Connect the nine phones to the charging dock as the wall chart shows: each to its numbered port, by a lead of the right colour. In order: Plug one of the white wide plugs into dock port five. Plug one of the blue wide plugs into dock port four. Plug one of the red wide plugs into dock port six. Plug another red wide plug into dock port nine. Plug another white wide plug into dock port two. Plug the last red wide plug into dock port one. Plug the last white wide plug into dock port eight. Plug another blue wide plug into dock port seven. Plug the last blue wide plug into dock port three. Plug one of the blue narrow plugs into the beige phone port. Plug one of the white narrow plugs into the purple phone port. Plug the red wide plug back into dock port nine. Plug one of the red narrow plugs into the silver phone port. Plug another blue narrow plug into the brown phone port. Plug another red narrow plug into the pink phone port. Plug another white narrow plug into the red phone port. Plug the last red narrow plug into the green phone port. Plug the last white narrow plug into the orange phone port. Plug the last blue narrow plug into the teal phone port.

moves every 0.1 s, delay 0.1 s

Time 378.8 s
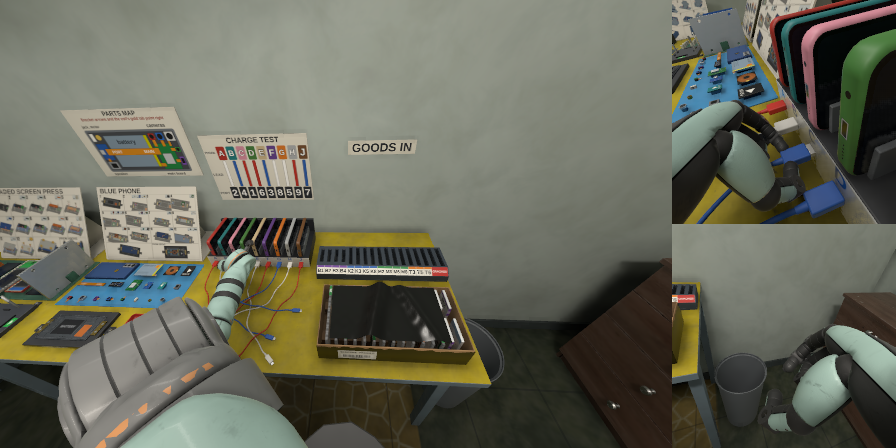C537 R618613248460582541571500570013t514521591i514558592m506537562e597592145 L401661399498582557600502500005t513474591i515450592m505462552e431622300 E543535

hold
L500499502t505478487i505520485e497498500
L500498500500500500500t502492497i502508496
L499499500t500501500i500499500
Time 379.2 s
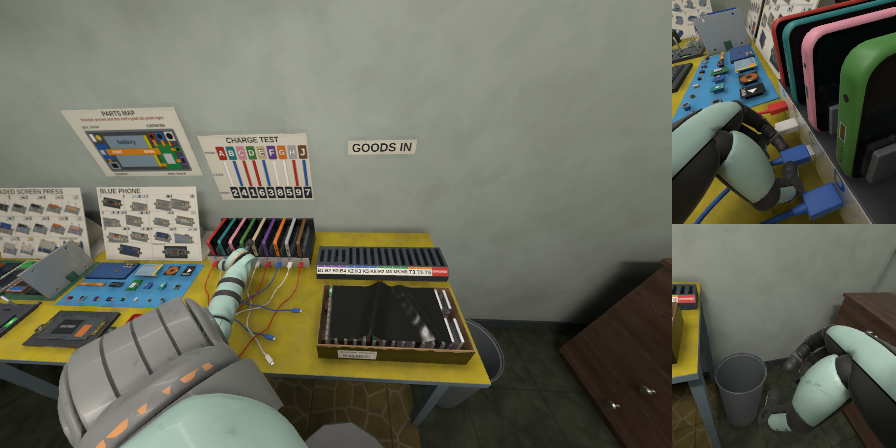C538 R618613248460582541571500570013t514521591i514558592m506537562e597592144 L401661398497582557600503501005t513474592i515450593m505462552e431621300 E543535

L499499499500500500500t500502500
L500500494501501499500t500503500i499498500
L501501489501502497500t500503500i499498500
L501500491t500504499i500496499
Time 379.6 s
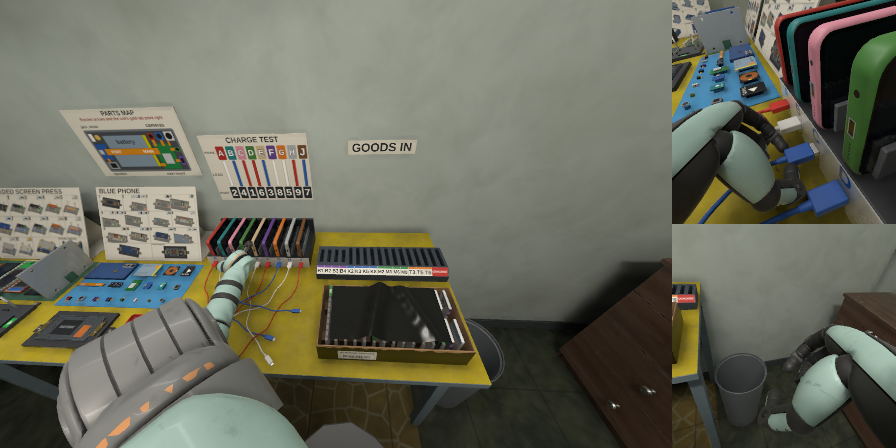C538 R618613248460582541571500570013t514521591i514558592m506537562e597592144 L401661396500582557600501499009t513476591i515448593m505462552e430622296 E543535

L500499496t500501499m500501503
Lt501500499i500498499m500501506
Lt501499500m500502506
Lt501499500m500501506
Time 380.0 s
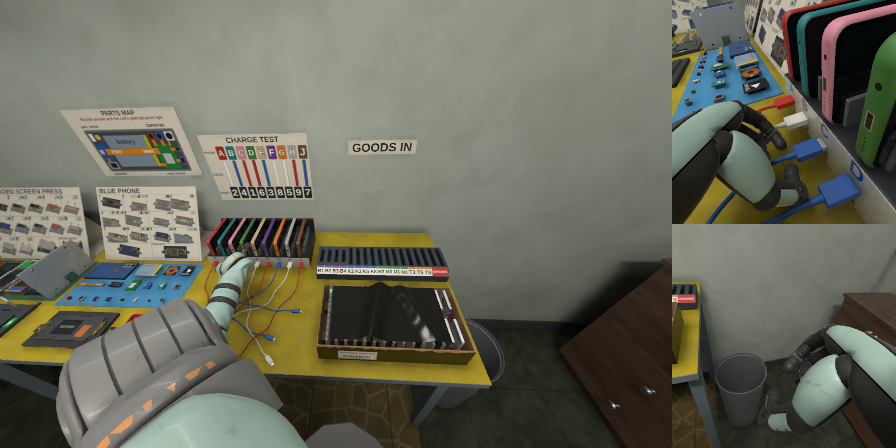C538 R618613248460582541571500570013t514521591i514558592m506537562e597592144 L402662395501582557600500499010t514477590i515445592m505463556e430622295 E543535

Lt501498500i500503500m500500505
L499498500t500495500i500505500
hold
Li501505500
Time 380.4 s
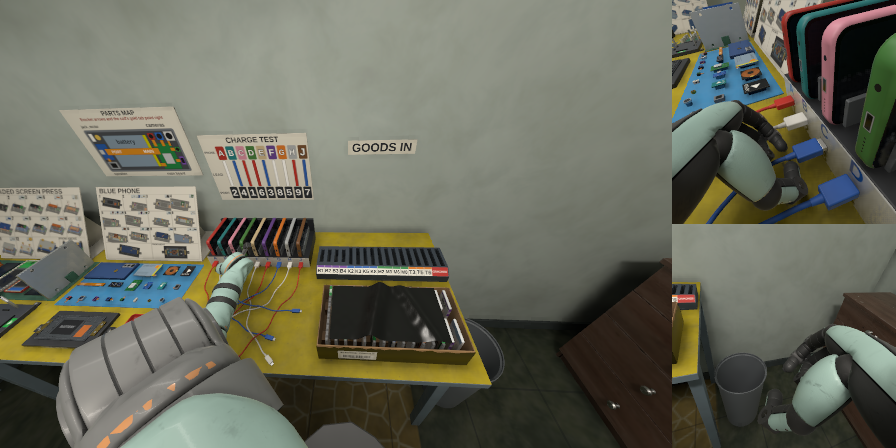C538 R618613248460582541571500570013t514521591i514558592m506537562e597592144 L401661395501582557600500499006t515474590i515448592m505464562e430622295 E543535

Lt500498500
L500499499500499500500
L501499499t500498500i500501500
L501498500501499500500t500500499i500502499
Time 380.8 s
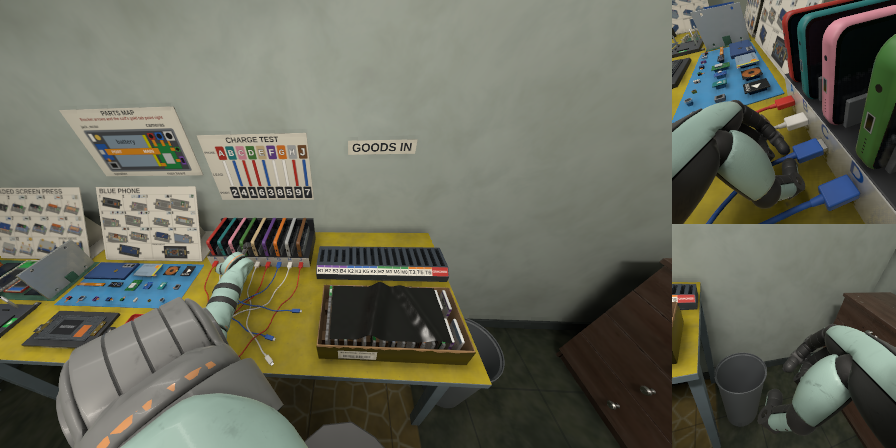C538 R618613248460582541571500570013t514521591i514558592m506537562e597592144 L401662395500582557600500500001t514471591i516452592m505464562e430622295 E543535

L501498500t501495497i501507496m500500498
L501499501500499500500t500500499i500501500m500499500
L501499503t501495498i501504498m500500499
L500498504t500500502i499496502m500500501
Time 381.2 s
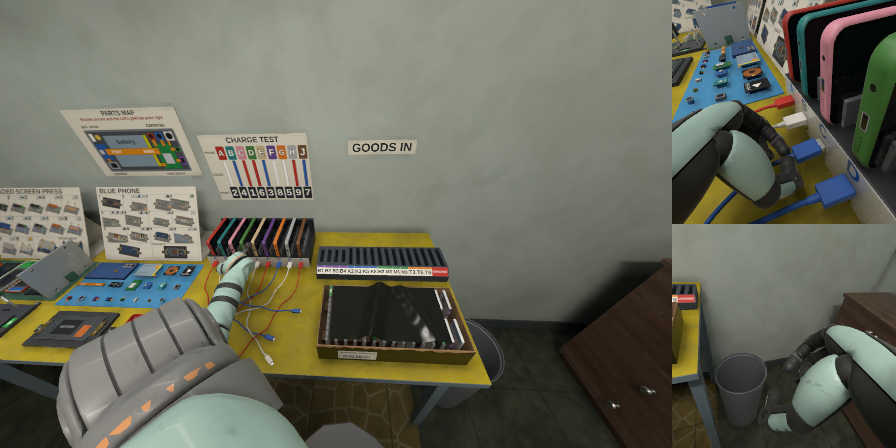C538 R618613248460582541571500570013t514521591i514558592m506537562e597592144 L402661396499582558600500501000t515469589i516455590m505463561e431622296 E543535

L500498504
L500499506i499496502
L501500507
L501499508
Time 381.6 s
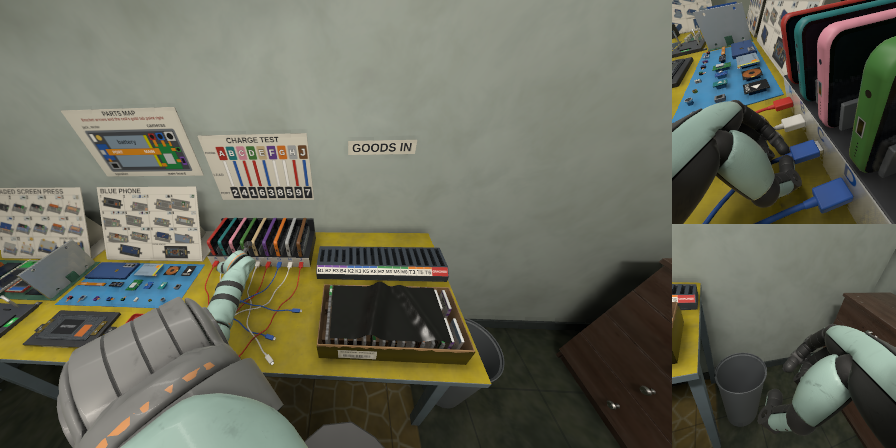C537 R618613248460582541571500570013t514521591i514558592m506537562e597592145 L402661397499582558600500501000t514468590i515452591m505463562e431622298 E543535

L501499507
L501500506t502502502i499498502
L501500506
Lt502503503
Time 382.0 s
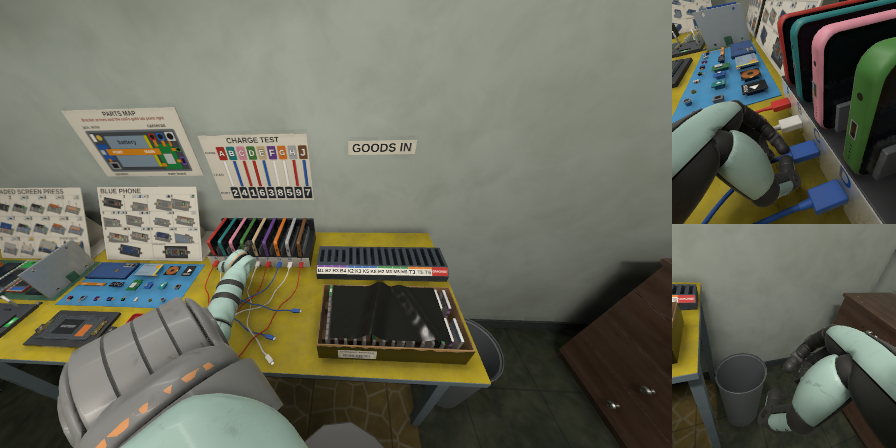C537 R618613248460582541571500570013t514521591i514558592m506537562e597592145 L402661398499582558600500501000t513467590i515452591m505463562e431622299 E543535

Lt503503503
Lt503507503i499495502
L500499503t503514502i498488501
L500499500500500500500t504518503i498485501
L500500500t504518502i499490499
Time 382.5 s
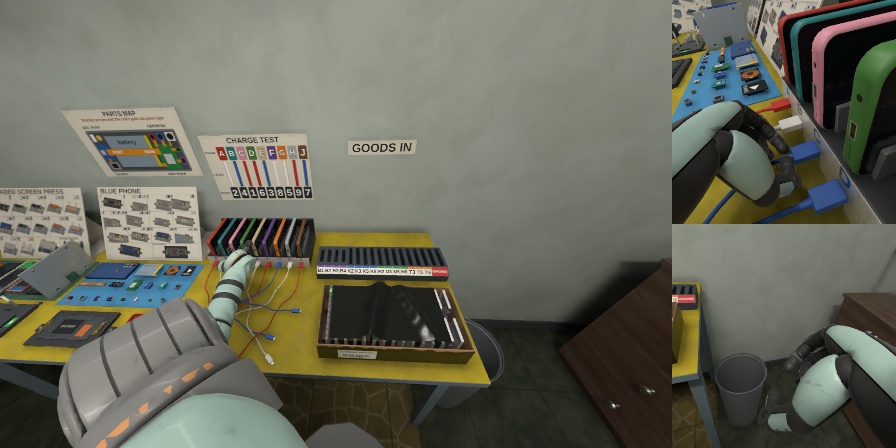C537 R618613248460582541571500570013t514521591i514558592m506537562e597592145 L402661397499581558600500501007t514473591i514445593m505463562e431622298 E543535

L500498499t501506499i500499499
L502489492t499502498i501503499
L506479485t498499499
L515473480501506500500t498496499i500502500e496506476
